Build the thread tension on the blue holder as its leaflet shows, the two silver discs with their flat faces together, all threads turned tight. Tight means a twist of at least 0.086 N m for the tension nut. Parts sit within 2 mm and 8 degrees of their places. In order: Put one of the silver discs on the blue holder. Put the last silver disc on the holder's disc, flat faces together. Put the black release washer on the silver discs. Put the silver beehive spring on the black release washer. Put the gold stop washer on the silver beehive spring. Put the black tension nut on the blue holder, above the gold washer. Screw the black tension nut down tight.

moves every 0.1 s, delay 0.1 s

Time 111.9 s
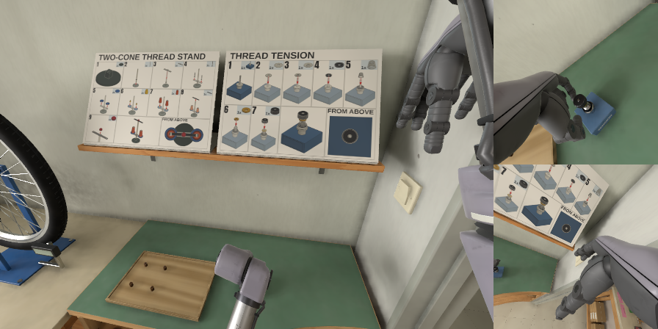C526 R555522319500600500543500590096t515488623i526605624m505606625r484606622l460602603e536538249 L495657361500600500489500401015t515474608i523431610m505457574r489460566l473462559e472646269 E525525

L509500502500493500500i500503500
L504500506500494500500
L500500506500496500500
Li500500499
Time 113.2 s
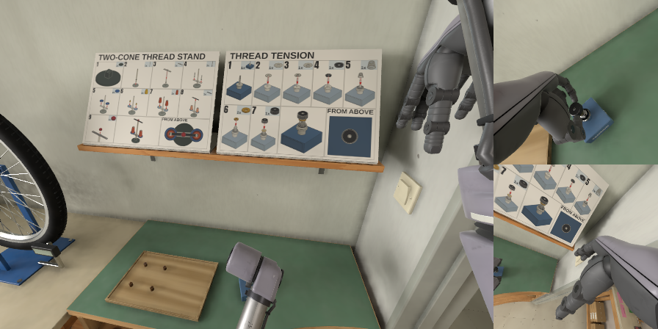C526 R555522318500600500543500590096t515488623i526605624m505606625r484606622l460602603e536538249 L498657363500600500498500400014t515474608i523433610m505457574r489460566l473462559e474644270 E525525

hold
Lt500501500i499505500
Lt501499499i500503498
Lt501492497i499508496m500500498r500500498l500500498
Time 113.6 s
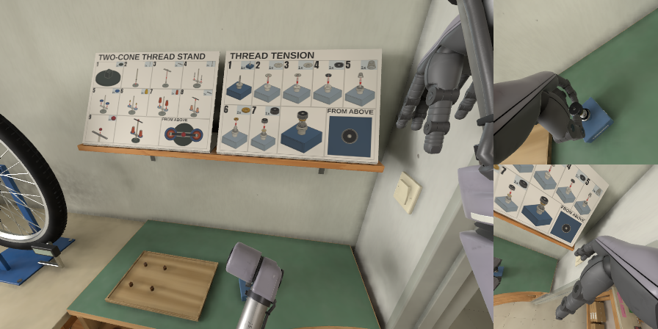C526 R555522319500600500543500590096t515488623i526605624m505606625r484606622l460602603e536538249 L498657363500600500498500400011t515473608i522438610m505457574r489460566l473462559e474644270 E525525

Lt502486494i499512492m500500497r500500497
Lt501491497i499507496m500500497l500500497
Lt501493498i499507497m500500497r500500497
Lm500500497r500500497l500500498
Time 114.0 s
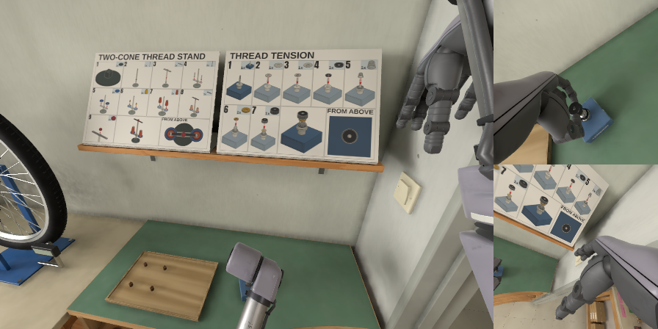C526 R555522318500600500543500590096t515488623i526605624m505606625r484606622l460602603e536538249 L498657363500600500499500400009t515471608i522439609m505457570r489460563l473462557e474644270 E525525

Lm500500497l500500498
Lm500500497r500500497l500500498
hold
L500501500m500500497r500499497l500499498
L500502500
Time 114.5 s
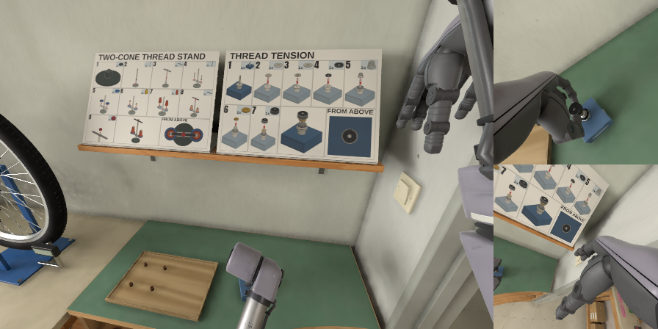C526 R555522318500600500543500590096t515488623i526605624m505606625r484606622l460602603e536538249 L498657363500600500499500400009t515471608i522439609m505456566r488459558l473462554e474644270 E525525

L500503500500504500500
L501503500500512500500t501492497m500499498r500499498l500499498
L500502500500517501500t502490497i499509496
L500502500500519500500t502488496i499510495r500499499
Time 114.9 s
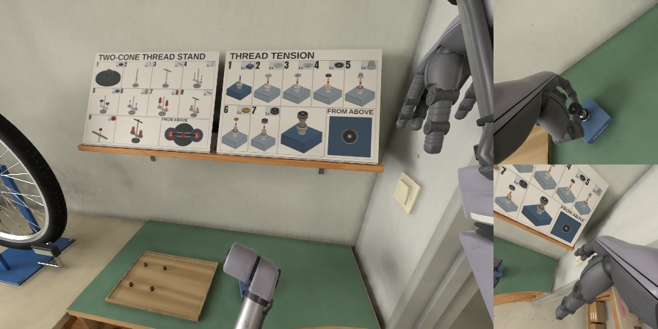C526 R555522318500600500543500590096t515488623i526605624m505606625r484606622l460602603e536538249 L498657363500600501484501401009t514471607i522439609m505456564r488458556l472461552e472645270 E525525

L501502500499519500500t503487495i499512494m500499499l500499499
L501502500499519500500t503485494i499513493r500499500
L501502500500518500500t503484494i499514493
L500502500500518500500
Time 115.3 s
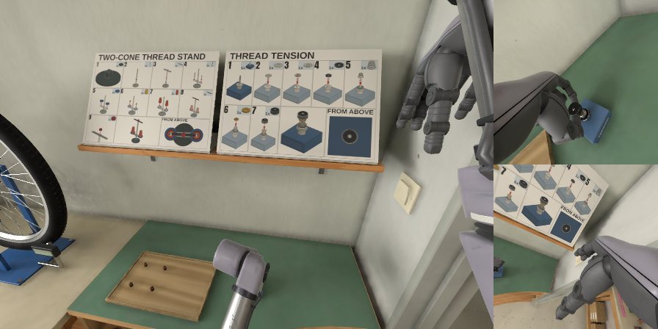C526 R555522318500600500543500590096t515488623i526605624m505606625r484606622l460602603e536538249 L498657363500600500459500409009t514471607i522440609m505455563r488457556l472460551e467646273 E525525

L500502500500519500500
L500502501499520500500t504484494
L501502500499519500500
L501502500500519500500
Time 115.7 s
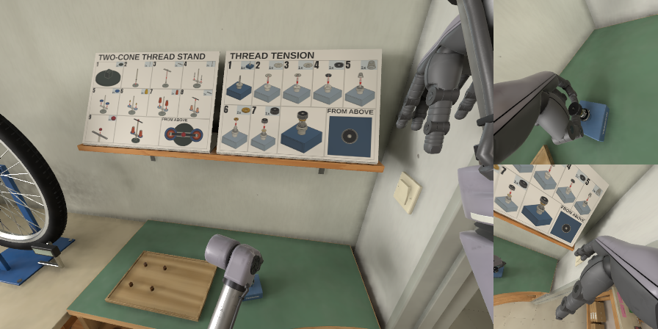C526 R555522318500600500543500590096t515488623i526605624m505606625r484606622l460602603e536538249 L498657363499600500436500423009t514471607i522440608m505455563r488457556l472460551e463645277 E525525

L501502500500519499500
L501502500499519499500
L501502500499519500500
L501502500500519500500
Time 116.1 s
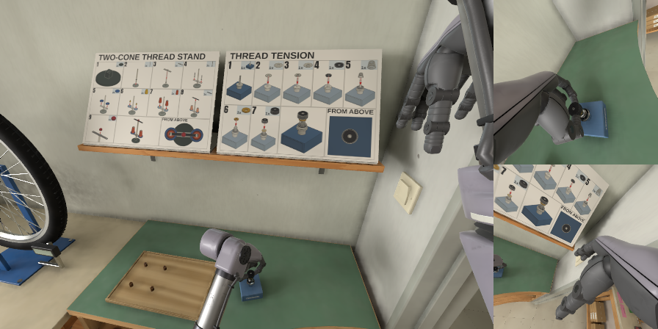C526 R555522318500600500543500590096t515488623i526605624m505606625r484606622l460602603e536538249 L499657363500600500418500443009t514471607i522440609m505455563r488457556l472460551e459642281 E525525

L501502500500519500500
L501502500500519500500
L501502500500518500500
L501502500500519500500
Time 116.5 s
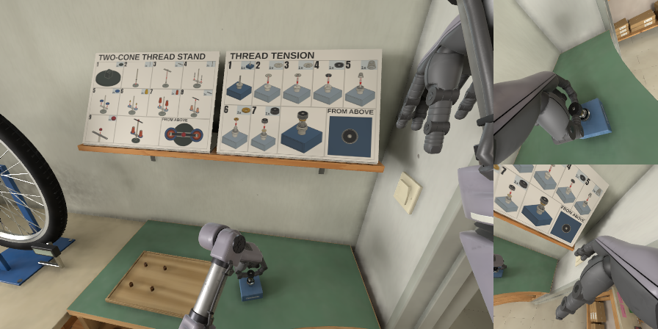C526 R555522318500600500543500590096t515488623i526605624m505606625r484606622l460602603e536538249 L499657363500600500406500467009t514471608i522440609m505455563r488457556l472460551e456639286 E525525

L501502500499519500500
L501502500499519500500
L501502500500519499500
L501502499500519499500
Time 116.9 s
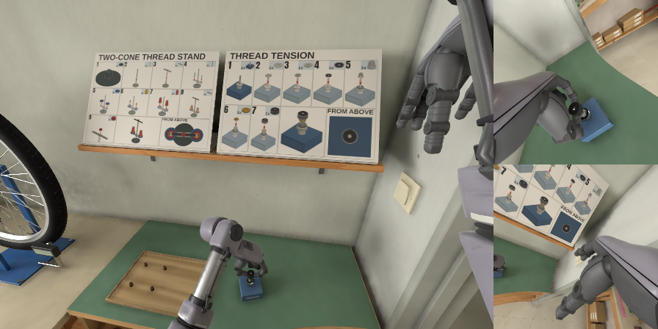C526 R555522318500600500543500590096t515488623i526605624m505606625r484606622l460602603e536538249 L499657363500600500400500494009t515471607i522440609m505455563r488457556l472460551e456633291 E525525

L501502499500519500500
L501502499500519500500
L501502499499519500500
L501502500499519500500
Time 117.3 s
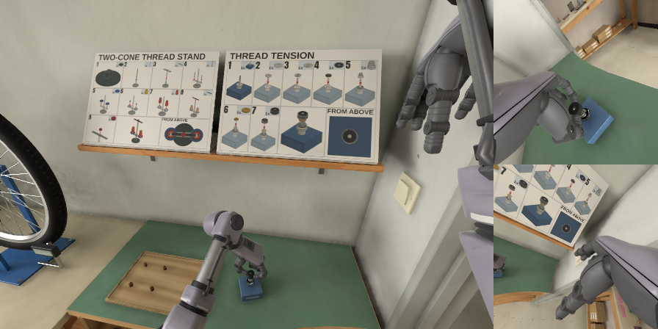C526 R555522318500600500543500590096t515488623i526605624m505606625r484606622l460602603e536538249 L499657363500600500402500521009t515471607i522440609m505455563r488457556l472460551e457625296 E525525

L501502500500515500500
L501502499
hold
hold
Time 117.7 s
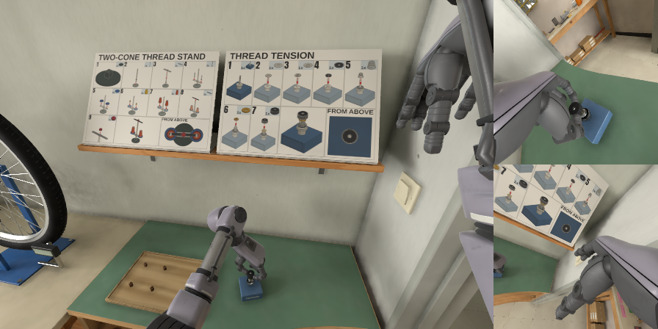C526 R555522318500600500543500590096t515488623i526605624m505606625r484606622l460602603e536538249 L499657363500600500406500533009t515471607i522440609m505455563r488457556l472460551e459620298 E525525

hold
L500502499500502500500
L500502499500506500500
L501502499500511500500
L501502499500514501500
L501502499500514501500
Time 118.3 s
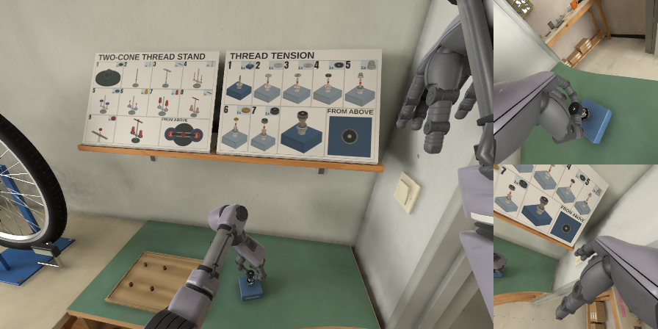C526 R555522318500600500543500590096t515488623i526605624m505606625r484606622l460602603e536538249 L499657363500600500410500543009t515471607i522440609m505455563r488457556l472460551e461613300 E525525

L500502499500509500500
L500502499
hold
hold
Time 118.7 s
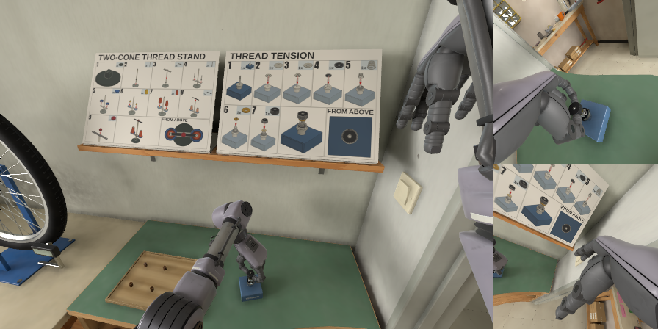C526 R555522318500600500543500590096t515488623i526605624m505606625r484606622l460602603e536538249 L499657363500600500415500552009t516471608i522440609m505455563r488457556l472460551e462608301 E525525

L500500500500500500500
hold
hold
hold
L500500500
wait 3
Lt501488495i499510495
Lt500496499i500503499
Lt500501500i500500501
Li500499500
Lt500501500
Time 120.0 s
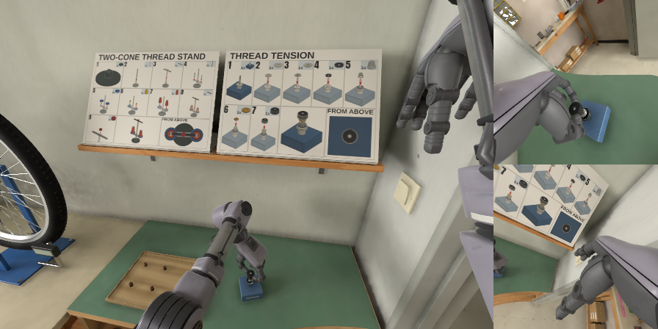C526 R555522318500600500543500590096t515488623i526605624m505606625r484606622l460602603e536538249 L499657363500600500414500552011t516472608i522438610m505455563r488457556l472460551e462607301 E525525

Lt500501500
Lt499504500i500497499
Lt500508500i501491500m500501504r500501503l500501503
Lt499510501i501487500m500501506r500501505l501502505
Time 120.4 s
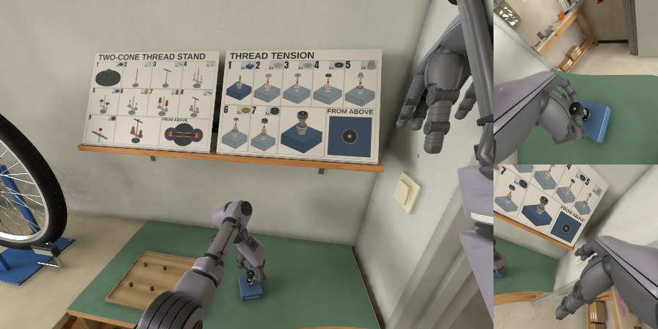C526 R555522318500600500543500590096t515488623i526605624m505606625r484606622l460602603e536538249 L499657363500600500414500552015t516475608i522436609m505455563r488457556l472460551e462607301 E525525

Lt500510502i501488500r500501505l501502506
Lt500507503i501492502m500500506r500501505l500501505
Lt500503501m500500505r500501505l500501504
Lm500501505r500501504
